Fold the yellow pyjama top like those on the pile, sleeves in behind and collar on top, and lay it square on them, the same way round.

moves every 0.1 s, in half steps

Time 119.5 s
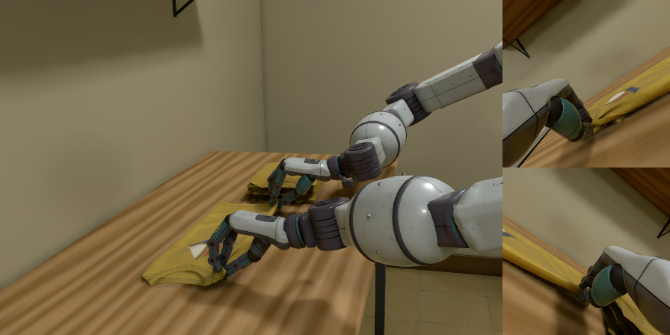C514 R513622621443580519424440525000t520546654i532562655m506563654e624575703 L480621523443580519576560475000t521457654i528438655m507438654e597559419

R521506492e506504501 L523506491
R526506492e507508500 L525506490
R526504492e507506503 L524504493
R521504492 L520504493
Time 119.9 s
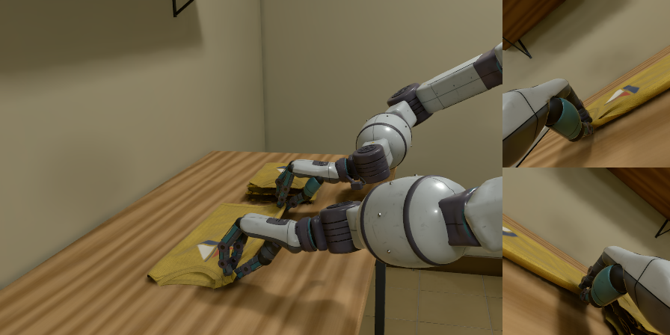C514 R518623619443580519424440525000t520546654i532562655m506563654e625576703 L485623521443580519576560475000t521457654i528438655m507438654e599556417

R514502495 L514502495
L508502497
R502500499
hold
hold
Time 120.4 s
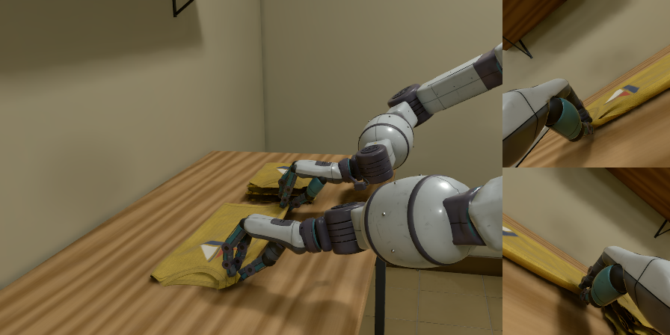C514 R519623618443580519424440525000t520546654i532562655m506563654e626577703 L487623521443580519576560475000t521457654i528438655m507438654e600555416

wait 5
R504500499 L503498498
R508498497 L508498497
R510498498 L509496496
R509498499 L508498497
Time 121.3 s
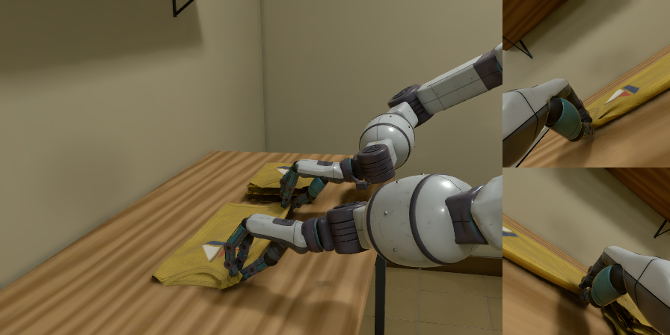C514 R521623618443580519424440525000t520546654i532562655m506563654e626577703 L488622520443580519576560475000t521457654i528438655m507438654e600554415

R504498499 L504498499
hold
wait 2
Rt504530488i496481492m501493496 Lt503469488i501519492m500508496
R500498500t503518493i497492496m500500498 L502498499t502480493i502504499m499500498
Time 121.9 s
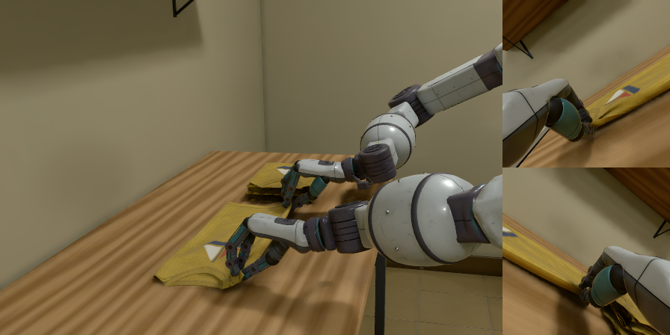C514 R521622618443580519424440525000t521546654i533562655m506563654e626577703 L489622520443580519576560475000t521457654i528438654m507438654e601554415

Rt501500498i497508500m500511500 Lt501498498i502491500m499488500
R500498500t501489499i497513499m500517500 L500498500t500508499i501484500m500481501
R502498499t502486500i498518500m500516500 L500498500t500512500i500482499m500485500
R503496500t501486501i499518499m500510501 L502496499t499512501i500485499m500490500
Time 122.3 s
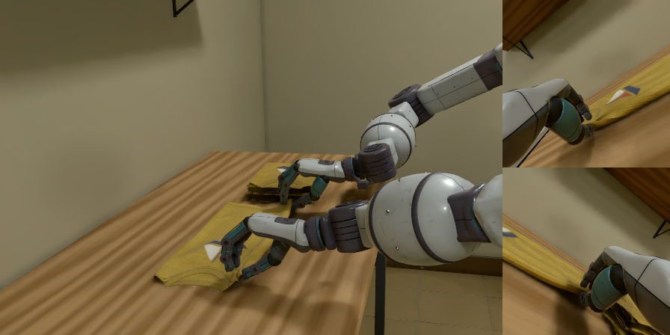C514 R521622618443580519424440525017t521539653i530573654m506579654e626577703 L489622520443580519576560475017t522461653i530425654m506421655e601554415

R504498499t500495500i500509500m500503500 L503496498t500505500i500493500m500497499
R504498499i500501500 L504498499t500501500i500499500m500499500
R508498497t500502500m500499500 L506498498t500499500
R509494496e498496501 L509496496
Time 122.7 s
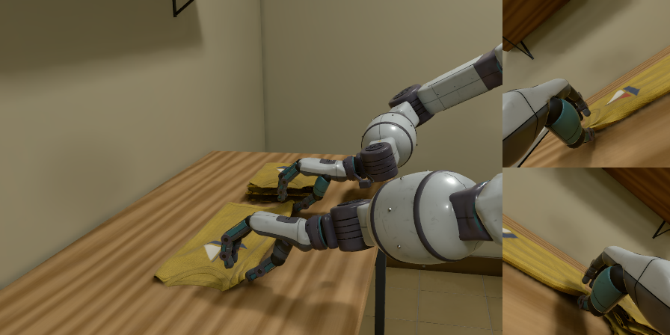C514 R522621618443580519424440525028t521534653i530582654m506582654e627578704 L490621520443580519576560475027t522466653i530418654m506418654e601553414

R515492494499500498500e500494503 L515492494
R520488493498500497500e501494504 L521488492499500496500
R526484492497500492500e501494504 L526482492500500493500
R529478492498500490500e501490504 L528476490499500491500
